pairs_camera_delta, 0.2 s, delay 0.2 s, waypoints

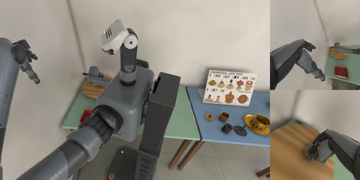R -339 -77 1271, -6 73 68, 11 -67 73, 38, tips 16 19 123, 26 74 124, 6 74 124, -13 40 66. L -369 -78 493, 7 48 87, 49 74 -45, 96, tips 17 13 122, 29 -106 123, 6 -107 125, -18 -107 121. Base. Camera 1678, 5 -73 -68

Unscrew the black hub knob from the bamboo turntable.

R: position x=+0 y=+1 z=+0 rotation rx=-0.5 ry=+9.8 rz=+8.5 grip=+1 thumb thumb_x=+0 thumb_y=+0 thumb_z=+0 index index_x=+0 index_y=-1 index_z=+0 middle middle_x=+0 middle_y=+0 middle_z=+0 ring ring_x=+0 ring_y=+0 ring_z=-1 | L: position x=+0 y=+0 z=+0 rotation rx=+0.0 ry=+0.1 rz=+0.0 thumb thumb_x=+0 thumb_y=+0 thumb_z=+0 | base forward=+0 left=+0 turn_left=+0.0
